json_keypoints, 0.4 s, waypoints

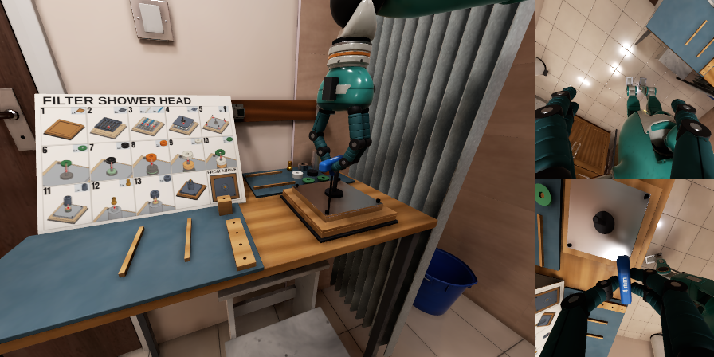R 280 -411 150, 1 1 -100, -97 23 -1, 10, tips 0 -14 145, 12 13 146, -12 14 146. L 342 184 389, 0 0 -100, 0 -100 0, 126, tips 0 75 145, 12 -74 147, -12 -74 147. Base. Head -52 22. Camera 165 -73 250, 58 -73 -37, -78 -62 0
{"right": {"points": [278.9, -412.1, 270.1, 294.5, -414.0, 150.2, 265.2, -407.3, 150.0], "thumb": [0.0, -13.6, 145.1], "index": [11.5, 13.2, 146.0], "middle": [-11.5, 13.9, 145.9]}, "left": {"points": [342.2, 184.1, 508.9, 341.7, 111.0, 389.0, 341.7, 257.1, 388.9], "thumb": [0.0, 75.1, 145.4], "index": [11.5, -74.0, 146.6], "middle": [-11.5, -74.0, 146.6]}, "base": [0.0, 0.0, 0.000], "head": [-0.900, 0.383]}

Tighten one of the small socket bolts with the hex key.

{"right": {"points": [276.8, -415.0, 269.9, 282.3, -422.2, 149.8, 273.9, -404.0, 150.0], "thumb": [0.0, 5.7, 136.1], "index": [11.5, -4.6, 137.4], "middle": [-11.5, -1.6, 139.6]}, "left": {"points": [342.0, 183.9, 509.0, 341.5, 110.8, 389.0, 341.5, 256.9, 388.9]}, "base": [0.1, 0.0, 0.000]}
